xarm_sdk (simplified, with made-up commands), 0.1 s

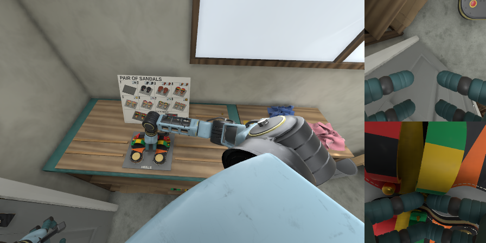R 485 -127 891, 11 18 -98, -86 51 0, 2, tips 19 -9 110, 19 9 107, -19 5 107, -19 -4 107. L 342 316 962, 17 0 -98, -98 0 -17, 22, tips 19 19 109, 19 -19 109, -19 -19 109, -19 19 109. Base. Head -40 53. Camera 108 -47 1565, 46 -39 -80, -64 -77 0
right.set_servo_cartesian([484.6, -127.1, 890.7, -179.9, 12.4, -121.0])
right.set_gripper_position(12)
right.move_thumb(18.6, -8.8, 109.6)
right.move_index(18.6, 9.0, 107.1)
right.move_middle(-18.6, 4.8, 107.4)
right.move_ring(-18.6, -4.4, 107.1)
left.set_servo_cartesian([342.2, 315.6, 961.6, -170.0, 0.1, -90.3])
left.set_gripper_position(164)
left.move_thumb(18.6, 18.9, 109.1)
left.move_index(18.6, -18.8, 108.9)
left.move_middle(-18.6, -18.5, 108.6)
left.move_ring(-18.6, 18.6, 108.6)
base.move(0.0, 0.0, 0.0)
head.move(-39.9, 53.0)

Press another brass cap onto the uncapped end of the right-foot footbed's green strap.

right.set_servo_cartesian([484.1, -127.1, 880.0, -180.1, 12.3, -121.0])
right.set_gripper_position(0)
right.move_thumb(18.6, 5.8, 97.0)
right.move_index(18.6, -11.0, 87.1)
right.move_middle(-18.6, -12.8, 89.1)
right.move_ring(-18.6, 13.0, 89.5)
left.set_servo_cartesian([342.4, 315.7, 961.5, -170.0, 0.2, -90.3])
left.set_gripper_position(162)
left.move_thumb(18.6, 18.9, 109.0)
left.move_index(18.6, -19.4, 108.7)
left.move_middle(-18.6, -18.2, 108.5)
left.move_ring(-18.6, 18.2, 108.5)
base.move(0.0, -0.1, 0.0)
head.move(-39.8, 53.0)
